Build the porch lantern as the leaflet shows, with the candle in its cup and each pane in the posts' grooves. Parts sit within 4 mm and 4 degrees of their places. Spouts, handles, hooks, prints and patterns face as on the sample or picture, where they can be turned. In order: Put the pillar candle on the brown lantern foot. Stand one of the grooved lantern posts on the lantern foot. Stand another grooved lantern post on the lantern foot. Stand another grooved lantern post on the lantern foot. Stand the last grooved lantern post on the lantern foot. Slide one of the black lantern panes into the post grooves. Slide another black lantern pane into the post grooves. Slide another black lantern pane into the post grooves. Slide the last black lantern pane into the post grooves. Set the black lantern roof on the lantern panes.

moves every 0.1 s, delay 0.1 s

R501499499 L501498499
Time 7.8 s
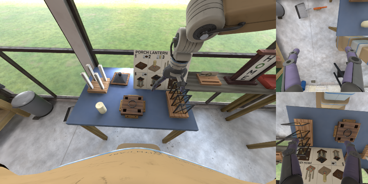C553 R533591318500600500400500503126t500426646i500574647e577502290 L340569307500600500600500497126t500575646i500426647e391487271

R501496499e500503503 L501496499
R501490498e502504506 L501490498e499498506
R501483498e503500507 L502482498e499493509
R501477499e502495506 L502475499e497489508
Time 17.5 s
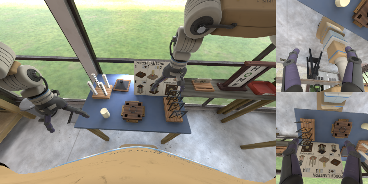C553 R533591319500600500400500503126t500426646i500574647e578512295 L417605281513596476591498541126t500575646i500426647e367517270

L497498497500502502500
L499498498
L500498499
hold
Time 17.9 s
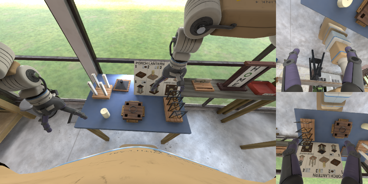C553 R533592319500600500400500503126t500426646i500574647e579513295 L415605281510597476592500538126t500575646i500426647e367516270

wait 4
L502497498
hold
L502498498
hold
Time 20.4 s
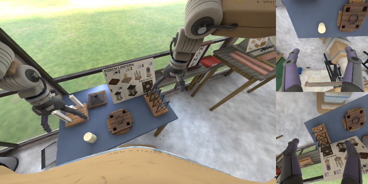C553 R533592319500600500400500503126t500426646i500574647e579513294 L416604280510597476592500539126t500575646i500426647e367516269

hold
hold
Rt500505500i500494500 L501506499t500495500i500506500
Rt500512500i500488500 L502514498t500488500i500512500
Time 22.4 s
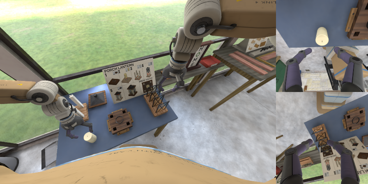C553 R533592319500600500400500503036t500468646i500521647e579513295 L417643277510596475592500538062t500542646i500463646e370543279

Rt500503499i500494498 L501513498
Rt500512496i500480492 L501507497
Rt500504499i500495498 L501503498
Rt500513496i500486494
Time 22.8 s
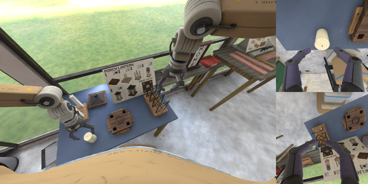C553 R533592319500600500400500503011t500481644i500509643e579513295 L417650277510596476592500539066t500542646i500460647e372547279

Rt500499502i500511504
hold
hold
L501498499
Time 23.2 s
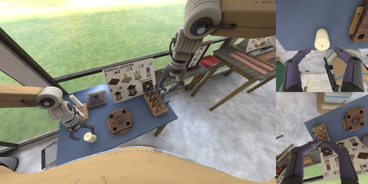C553 R533592319500600500400500503012t500483645i500512645e579513295 L417650277510597476592500539066t500542646i500460647e372547279

R502498498
R502498497 L501498500
R502498497
hold
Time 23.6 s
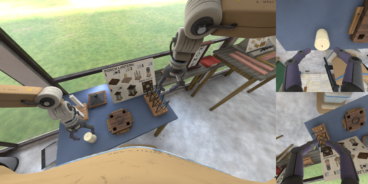C553 R533591319500600500400500503019t500482646i500518646e579513295 L417650277510597476592500539066t500542646i500460647e372547279

hold
L501505498
L502512498
L501516499e504514501
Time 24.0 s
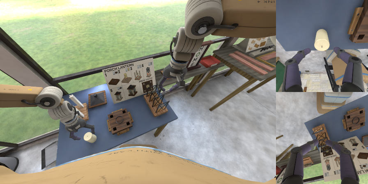C553 R533591319500600500400500503019t500482646i500518646e579513294 L417651277510597476592500539066t500542646i500460647e372548280

L501517499t500495500i500505500e504516500
L501514499
L501510499t500495500i500505500
L501505499t500495500i500505500
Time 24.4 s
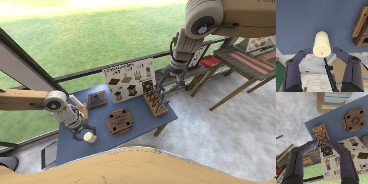C553 R533591319500600500400500503019t500482646i500518646e579512294 L417658277510596476592500539059t500538646i500462647e373553280

Lt500495500i500505500
Lt500495500i500505500
Lt500495500i500505500
Lt500494500i500501500
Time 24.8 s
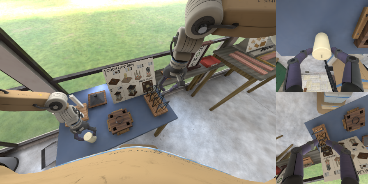C553 R533591319500600500400500503019t500482646i500518646e579512294 L417659277510597476592500539049t500533646i500467647e374554280

Lt500497499i500504499
L501497499t500492498i500513497
L500492499t500486496i500522494
L502486500t500484495i500524493
L509483504t500483495i500524493
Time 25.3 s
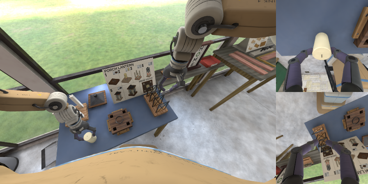C553 R533591319500600500400500503019t500482646i500518646e579512294 L417659277510597476592500539044t500530646i500469646e374553280

L517481510
L527481518
L535481524
L540481527
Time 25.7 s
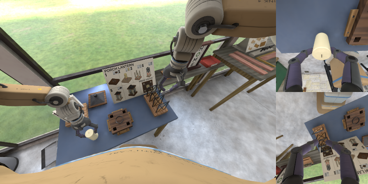C553 R533591319500600500400500503019t500482646i500518646e579512294 L423652281510597476592500539043t500530646i500470646e377551284

L541482527
L542483528
L542485528
L542487527
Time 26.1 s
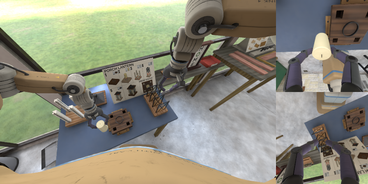C553 R533591318500600500400500503019t500482646i500518646e579512294 L440646293510597476592500539043t500530646i500470646e391549294

L541489527
L534495523
L527500518
L517505510
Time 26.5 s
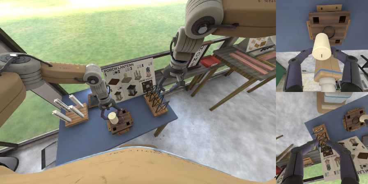C553 R533591318500600500400500503019t500482646i500518646e579512294 L456642304510596475592501539043t500530646i500470646e408547301

L509507505
L503507502
L500504500
hold
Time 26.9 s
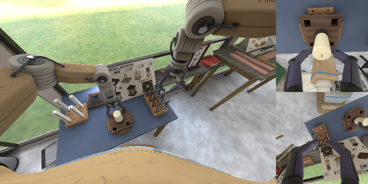C553 R533591318500600500400500503019t500482646i500518646e579512294 L461646308510596476592500539043t500530646i500470646e414550302

hold
hold
hold
hold
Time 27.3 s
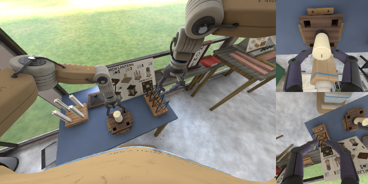C553 R533591318500600500400500503019t500482646i500518646e579512294 L461646308510597476592500539043t500530646i500470646e414550302

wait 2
L500498498
hold
L499498498
hold
L500498499
hold
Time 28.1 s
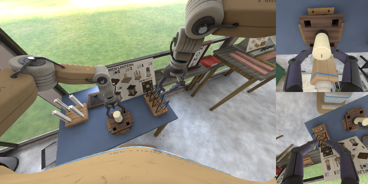C553 R533591318500600500400500503019t500482646i500518646e579512294 L461647308510597476592500539043t500530646i500470646e414550302

L501500498501500501500
L501503497503500502500
L501506497
L500507499
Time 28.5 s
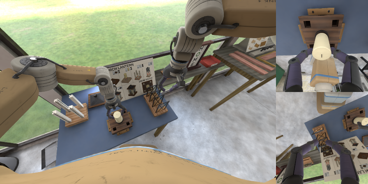C553 R533591318500600500400500503019t500482646i500518646e579512294 L461649307508597478592501539043t500530646i500470646e415551302

L500506500
L500505499t500488497i500519495
L500504497t500496499i500507499
Lt500501500i500499500
